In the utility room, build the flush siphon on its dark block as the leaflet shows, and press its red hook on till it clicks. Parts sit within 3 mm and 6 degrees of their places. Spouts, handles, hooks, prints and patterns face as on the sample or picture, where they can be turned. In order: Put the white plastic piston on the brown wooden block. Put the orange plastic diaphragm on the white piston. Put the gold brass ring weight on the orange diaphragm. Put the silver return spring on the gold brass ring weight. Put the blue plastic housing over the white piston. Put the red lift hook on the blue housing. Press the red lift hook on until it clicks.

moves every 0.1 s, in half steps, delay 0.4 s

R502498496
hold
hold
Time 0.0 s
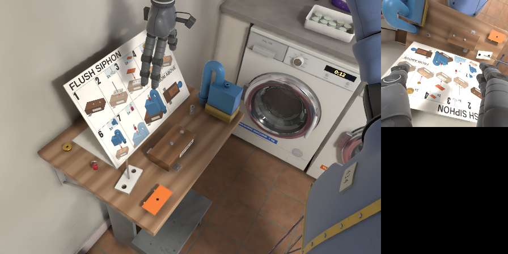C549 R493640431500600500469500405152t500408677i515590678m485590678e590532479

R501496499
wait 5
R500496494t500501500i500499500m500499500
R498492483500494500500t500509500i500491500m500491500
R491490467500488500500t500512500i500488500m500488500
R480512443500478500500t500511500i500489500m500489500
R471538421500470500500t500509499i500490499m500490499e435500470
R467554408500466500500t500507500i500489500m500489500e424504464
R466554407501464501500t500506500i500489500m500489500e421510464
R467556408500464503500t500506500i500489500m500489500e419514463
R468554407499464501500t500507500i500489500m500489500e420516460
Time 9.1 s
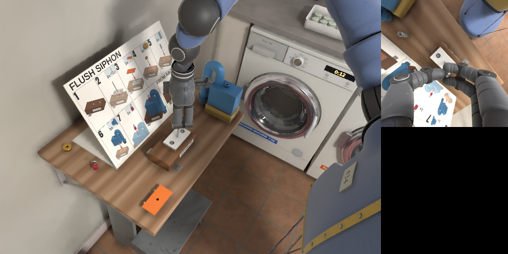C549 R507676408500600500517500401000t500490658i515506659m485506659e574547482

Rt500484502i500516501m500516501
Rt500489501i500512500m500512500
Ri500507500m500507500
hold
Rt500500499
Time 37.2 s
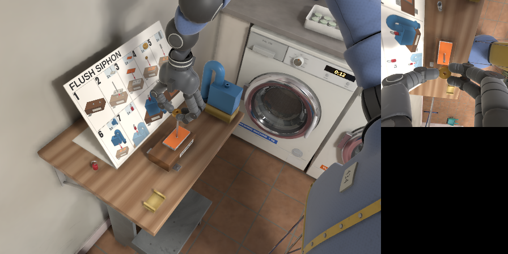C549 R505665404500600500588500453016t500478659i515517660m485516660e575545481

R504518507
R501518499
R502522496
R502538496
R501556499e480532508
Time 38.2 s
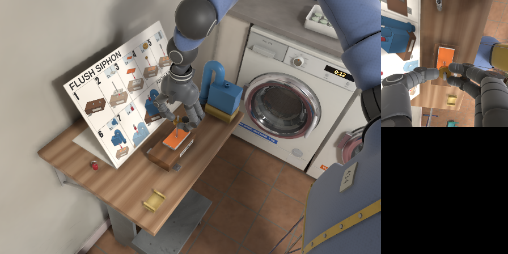C549 R507682408500600500588500453016t500478659i515517660m485516660e571555485

R503516497t500502499i500498499m500499499
R503508497t500501500i500499500
Rt500499500i500501500m500501500
Rt500497500i500502500m500502500
Rt500496500i500504500m500504500
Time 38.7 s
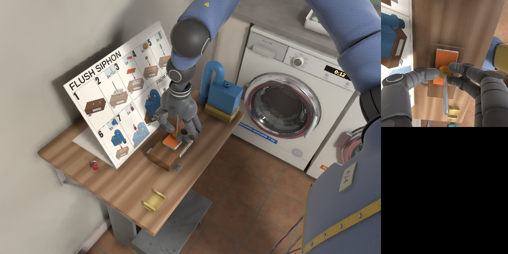C549 R507693408500600500588500453016t500478659i515517660m485516660e567561486

Rt500494500i500507500m500508500
Rt500496500i500508500m500508500
hold
hold
hold
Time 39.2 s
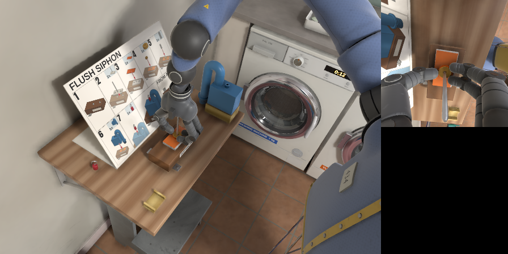C549 R507693408500600500588500453024t500474659i515521661m485520660e566561486

Rt500501500
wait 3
R510482505503500500500
R522470515508500500500
R547476533514500501500
R567490549521500499500e530480505
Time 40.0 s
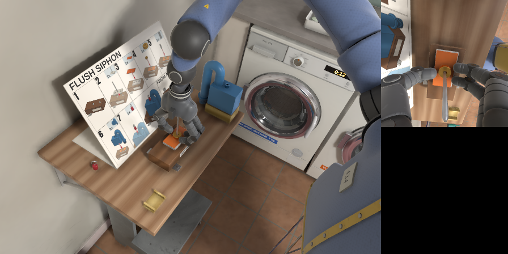C549 R507693408500600500588500453031t500472659i515527661m485526660e566561486

R565496568526500498500e524480502
R549496580528500498500t500504500i500496500m500496500e516484499
R522498586528500498500t500502499i500497499m500498499e506490497
R499498588528500498500t500503500i500496500m500497500e495494494
R488502576526500498500t500502499i500498499m500498499e483500491
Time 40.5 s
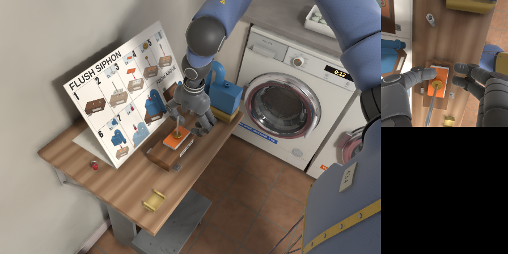C549 R519689420499599514588507453031t500472659i515527661m485526660e574556487

R486508562521500499500t500501500i500499500m500499500e479502489
R490514539514500501500t500501499i500498499m500498499e482510495
R496516520507500499500t500500501i500499500m500499500
R500510506i500500501
Ri500501500
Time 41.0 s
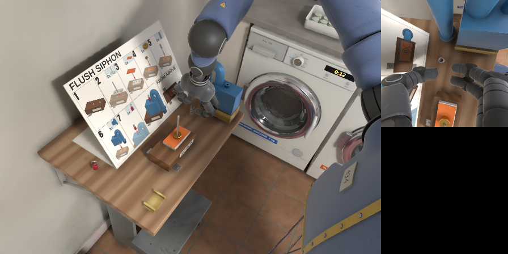C549 R520690441500594535588516456024t500476658i515523660m485523660e573554485

Rm500501501
hold
Rt500500499
hold
R501508499
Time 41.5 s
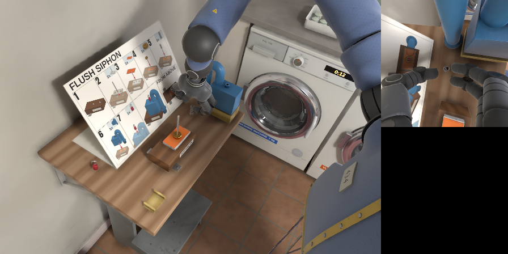C549 R519693444501593537588517456024t500476659i515523660m485522660e571555485

R501526499
R500536500
R500534500
R501526499
R500518497
R502510496
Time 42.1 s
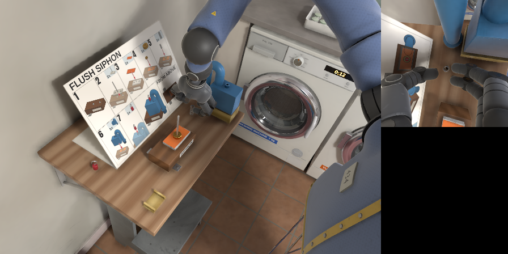C549 R519697444501593537588517456024t500476658i515523660m485523660e568559486

R502504496
hold
hold
Rt500505500i500495500m500494499
hold
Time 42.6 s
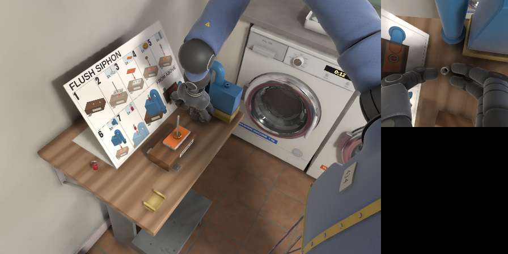C549 R519703445501593537588517456024t500476658i515523660m485523660e566562486

hold
Rt500503500i500495500m500495500
Rt500503500i500495500m500496500
Rm500496500
Rt500503500i500495500m500495500
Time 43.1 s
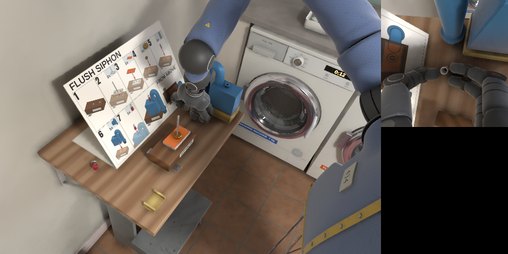C549 R519703445501593537588517456015t500481658i515519660m485518660e566562486

Rt500499500i500500501
Ri500501500m500496500
Rm500495501
Rt500502499i500498499m500500499
Rt500504499i500496499m500500499
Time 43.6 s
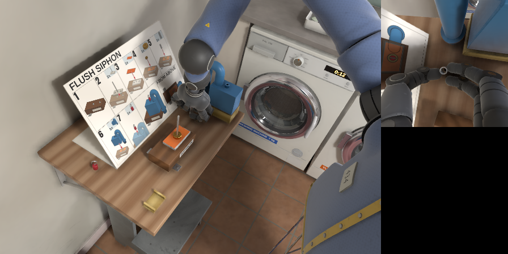C549 R519703445501593537588517456007t500483659i515514661m485511660e566562486

hold
hold
R501488499
R500476497500498500500i500496498
R500458492500492500500e523476501
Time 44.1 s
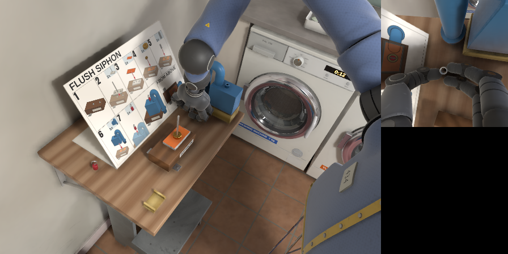C549 R519703445501593537588517456005t500484658i515514660m485509659e566562486

R501442486500484500500e530462497
R496424469500476500500
R489414450500470500500
R486416434500468500500
R483424426501468499500e496440463
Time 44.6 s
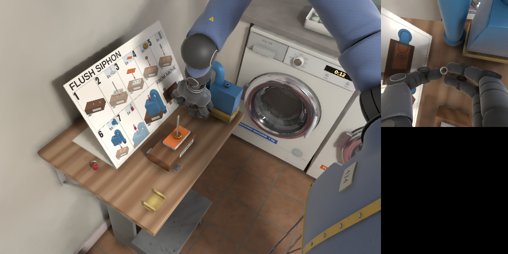C549 R518695444498593537591517462005t500484658i515514661m485509659e570557485

R481430417501468499500e490414436
R479434413500468500500e493416433
R481438411500470500500e495438447
R481442414497470500500e496458460
R482450424497472500500
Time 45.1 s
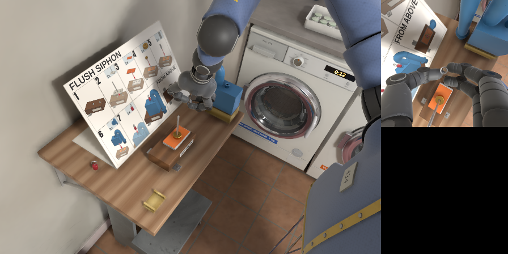C549 R514675427487593536598517490005t500484658i515514660m485509659e570539474

R486462434499476499500
R491484452500480500500
R493500469499484501500
R496504484
R500500494
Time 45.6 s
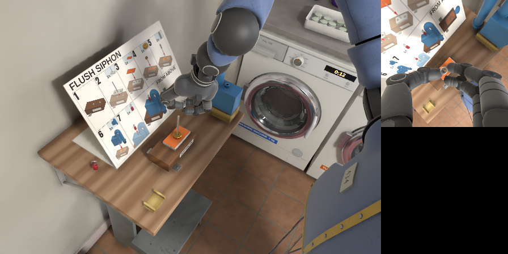C549 R509661406479593531597517516005t500484658i515514660m485509659e568525461

R503498497500498500500
hold
R502498496500500500500
R500500500
R497508514
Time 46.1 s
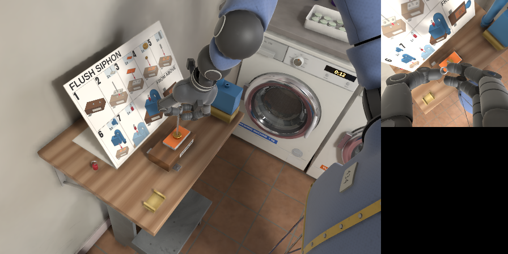C549 R508662402476593529596517523005t500484658i515514660m485509659e566525460

R496516528e512522527
R498518524
R500518511
R500516500
R502518496
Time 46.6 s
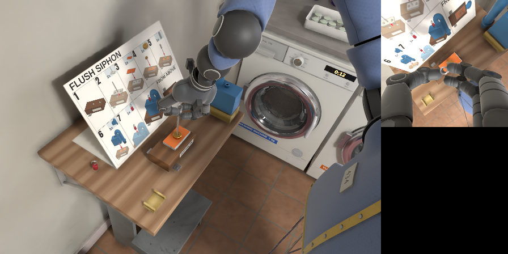C549 R507664405476593529596517523005t500484658i515514660m485509659e567527463

R502532496
R503548497
R501562499e457540504
R501566499e455542501
R502554496
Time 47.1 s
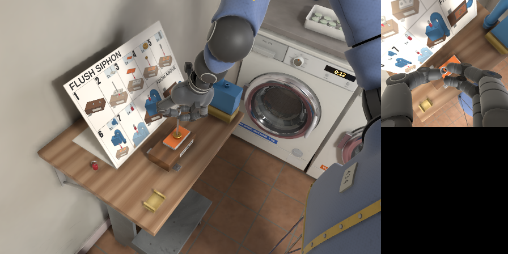C549 R507670406476593529596517523005t500484658i515514660m485509659e563532464

R502538496
R503524497
R503516497i500497499
R503508497t500501500i500499500
Rt500499500i500501500m500501500
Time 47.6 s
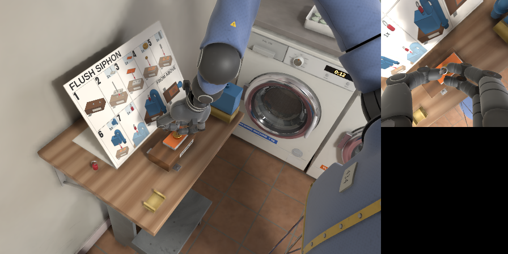C549 R507686407476593529596517523005t500484658i515514660m485509659e552541463

Rt500498500i500502500m500503500
Rt500496500i500504500m500504500
Rt500495500i500505499m500505500
Rt500493500i500507500m500510501
Rt500495500i500505500m500509501
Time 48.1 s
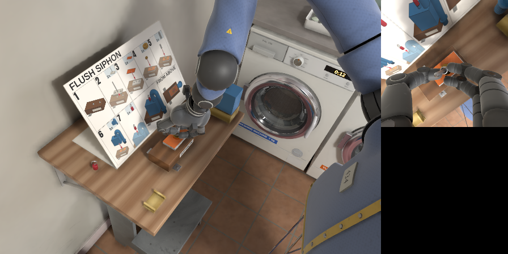C549 R507688407476593529596517523007t500483659i515515661m485510659e551543464

Ri500503500m500507501
hold
Rm500502500
hold
hold
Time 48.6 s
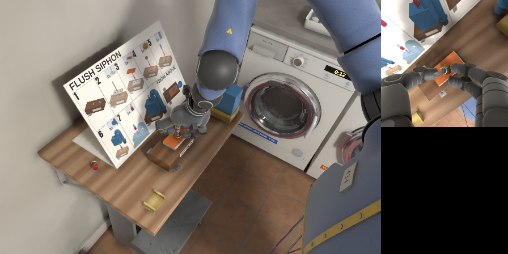C549 R507688407476593529596517523023t500476658i515522661m485521660e551543464

hold
R500462497
R500426497e552454506
R502402496e569440504
R503400494e571446506
R502420496e558462507
R499448499
R499474499
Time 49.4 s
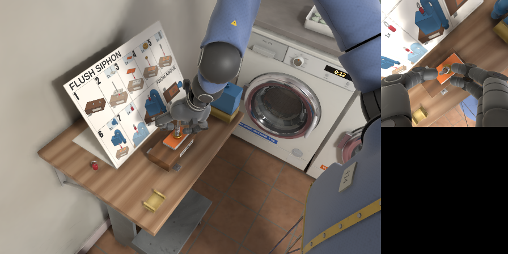C549 R507678407476593529596518523024t500475659i515522660m485523660e560534464

hold
hold
Ri500501500
Rt500493508i500508507m500508507
Rt500473519i500529518m500529518
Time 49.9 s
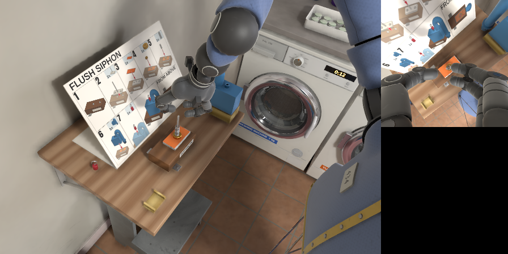C549 R507663406476593529596517523024t500475659i515522660m485523660e568528464

Rt500451520i500546519m500546519
Rt500447511i500553511m500553511
Rt500459500i500537502
Rt500478497
Rt500490498i500512498m500512498
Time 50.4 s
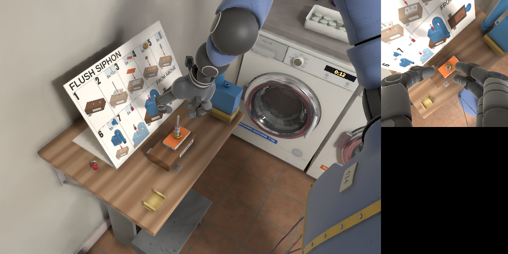C549 R507663406476593529596517523075t500451677i515548677m485548677e568528464

hold
R503494500500498500500t500503499i500498499m500498499
R514478509497492497500t500512499i500489499m500489499
R527464524495484494500e581506556
R545466540493478493500t500511499i500491499m500490499e616508573
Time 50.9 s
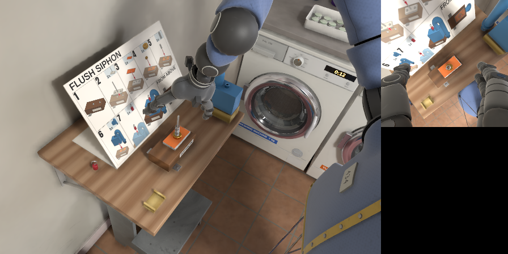C549 R507663406476593529596517523152t500408677i515590679m485590678e568528464

R557476550490474490500t500508500i500489500m500488500e631530583
R563482553489470488500t500507500i500488500m500487500e635552590
R564482558489468488500t500506500i500488500m500487500e638568588
R566482559491468487500t500506500i500489500m500488500e633572576
R567480561492468486500t500507500i500488500m500487500
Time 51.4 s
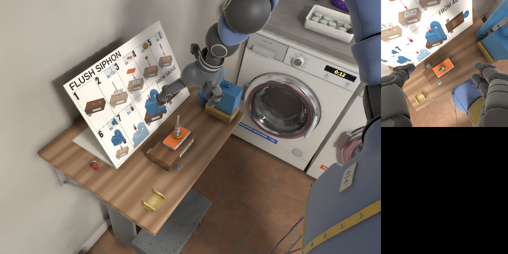C549 R516657415477595520592514537128t500424677i515575678m485574678e591530477

R570478564494466484500t500508500i500488500m500487500
R571478565495466483500t500509500i500488500m500495500
R568480562497466481500t500509500i500495500m500495500e588562530
R557484553498470483500t500509500i500495500m500497500e563546518
R551488546499474484500t500509500e549528509
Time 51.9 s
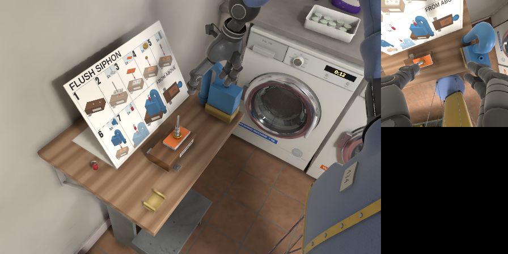C549 R533653431485599506578508563099t500434677i515556678m485554678e626549497

R535500533502478487500t500499500i500498500e530508503
R523512519502482490500t500506500i500493500m500493500e511498498
R512510508502490493500i500499500m500499500
R504502502502496496500t500507500i500496500m500496500
Rt500502500i500503500m500502500
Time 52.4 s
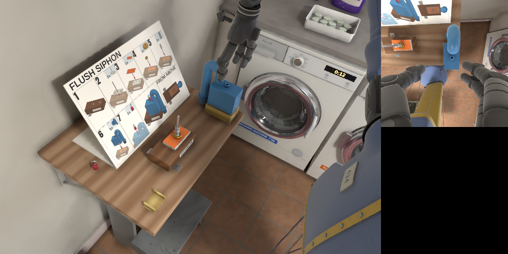C549 R548650446497600499558503581081t500446677i515549678m485549678e643560501

hold
R501500499
R500522503
R500550508
R501572507e493564525
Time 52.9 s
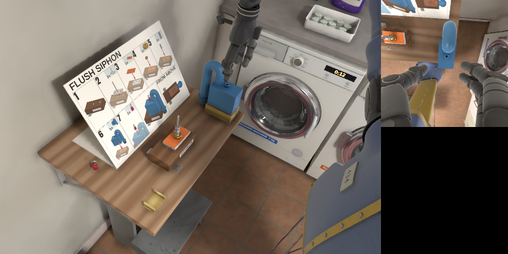C549 R550652447500600500554500584074t500451677i515547678m485547678e643558501

R500580503e491564525
R501572499e492548518
R502556496e495534513
R503538494e500536511
R502524496e504534510
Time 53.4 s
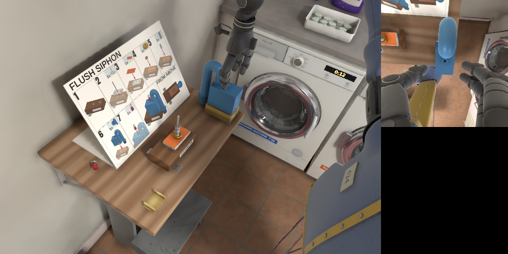C549 R549667449500600500554500584075t500450677i515548678m485548678e640567505

R501512499e507526507
hold
hold
Rt500503500i500497500m500497500
Rt500505500i500495500m500495500
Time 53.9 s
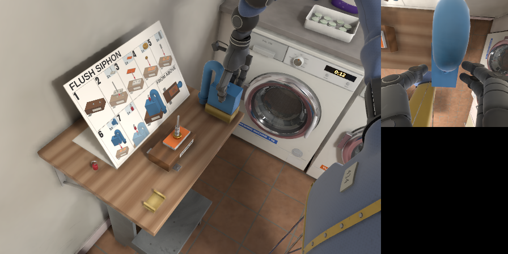C549 R550677449500600500554500584075t500450677i515548678m485548678e638573507

hold
Rt500505500i500495500m500495500
Rt500505500i500495500m500495500
Rt500505500i500495500m500495500
Rt500505500i500495500m500495500
Rt500505500i500495500m500495500
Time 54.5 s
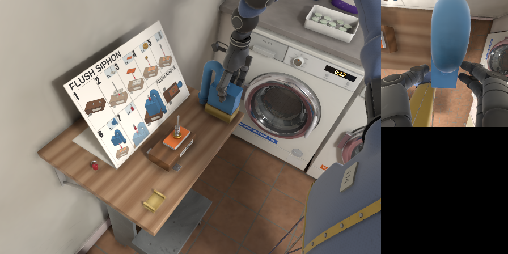C549 R549677449500600500554500584067t500455677i515544678m485544678e638573507

Rt500506500i500495500m500495500
Rt500503500i500498500m500499500
Rt500508498i500494499m500494499
Rt500514496i500490498m500490498
Rt500516495i500488497m500488497
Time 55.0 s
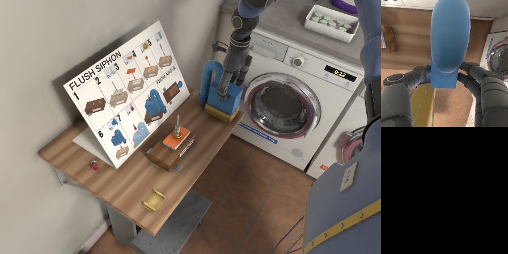C549 R550677449500600500554500584055t500461677i515538679m485538678e638573507

Rt500516496i500487497m500487497
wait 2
R500486497
R500476497500502500500
R500460494500510500500
R499446493500522500500
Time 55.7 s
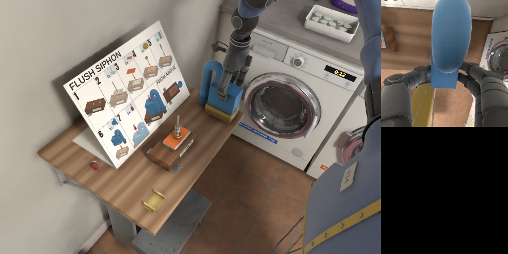C549 R550677449500600500554500584052t500463676i515537678m485537678e638573507

R495436491501530501500e509478492
R491434487501534501500e502468487
R482434481500538500500e492462486
R478440476500538500500e484462485
R473446471500538500500e477458483
